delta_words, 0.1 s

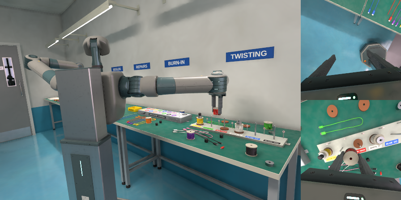R 465 312 1228, -1 100 1, 31 1 -95, 53. L -623 172 1541, 0 100 0, 95 0 -31, 128. Base. Camera 456, -1 16 99, 100 6 0

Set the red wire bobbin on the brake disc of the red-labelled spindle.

R right 41 down 6 near 23 tipaway 0 close 10 L right 0 B500500500
